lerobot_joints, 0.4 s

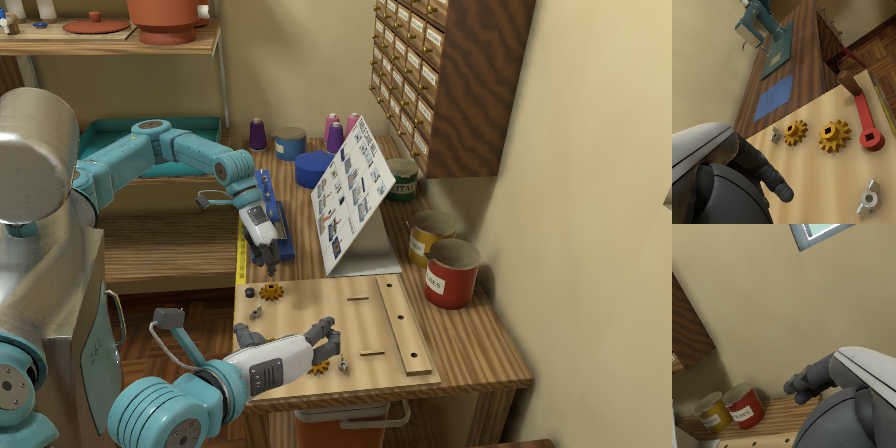R joints 43 35 17 138 75 -90 81, 443 -197 1148, 17 90 -40, 98 -18 2, 96, tips 15 -12 123, 21 106 124, 4 106 125. L joints 96 69 -82 125 94 -54 -12, 449 195 956, 9 -1 -100, -41 91 -4, 17, tips 15 -24 124, 15 -69 125, 6 -44 74. Torso joints 237. Base. Camera 393 -677 1616, 20 82 -54, 98 -22 3
{"right_j1.pos": 43.1, "right_j2.pos": 35.2, "right_j3.pos": 16.5, "right_j4.pos": 138.3, "right_j5.pos": 75.2, "right_j6.pos": -90.5, "right_j7.pos": 80.7, "right_grip.pos": 100, "right_thumb_x.pos": 15.0, "right_thumb_y.pos": -12.0, "right_thumb_z.pos": 123.1, "right_index_x.pos": 21.2, "right_index_y.pos": 105.6, "right_index_z.pos": 124.3, "right_middle_x.pos": 4.0, "right_middle_y.pos": 106.3, "right_middle_z.pos": 125.3, "left_j1.pos": 96.0, "left_j2.pos": 68.8, "left_j3.pos": -81.9, "left_j4.pos": 124.7, "left_j5.pos": 94.2, "left_j6.pos": -54.4, "left_j7.pos": -12.4, "left_grip.pos": 18, "left_thumb_x.pos": 15.1, "left_thumb_y.pos": -24.2, "left_thumb_z.pos": 124.3, "left_index_x.pos": 15.5, "left_index_y.pos": -69.2, "left_index_z.pos": 125.3, "left_middle_x.pos": 6.0, "left_middle_y.pos": -43.7, "left_middle_z.pos": 74.2, "t1.pos": 237.3, "forward.pos": 0.0, "left.pos": 0.0, "turn_left.pos": 0.0}

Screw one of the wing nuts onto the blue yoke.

{"right_j1.pos": 43.3, "right_j2.pos": 35.3, "right_j3.pos": 16.5, "right_j4.pos": 138.4, "right_j5.pos": 75.3, "right_j6.pos": -90.5, "right_j7.pos": 80.9, "right_grip.pos": 100, "right_thumb_x.pos": 15.0, "right_thumb_y.pos": -12.0, "right_thumb_z.pos": 123.1, "right_index_x.pos": 21.2, "right_index_y.pos": 105.6, "right_index_z.pos": 124.3, "right_middle_x.pos": 4.0, "right_middle_y.pos": 106.3, "right_middle_z.pos": 125.3, "left_j1.pos": 92.8, "left_j2.pos": 63.5, "left_j3.pos": -87.9, "left_j4.pos": 125.5, "left_j5.pos": 92.7, "left_j6.pos": -51.6, "left_j7.pos": -14.3, "left_grip.pos": 18, "left_thumb_x.pos": 14.9, "left_thumb_y.pos": -23.9, "left_thumb_z.pos": 124.3, "left_index_x.pos": 15.3, "left_index_y.pos": -69.6, "left_index_z.pos": 125.4, "left_middle_x.pos": 5.9, "left_middle_y.pos": -43.7, "left_middle_z.pos": 74.8, "t1.pos": 236.6, "forward.pos": 0.0, "left.pos": 0.1, "turn_left.pos": 0.0}
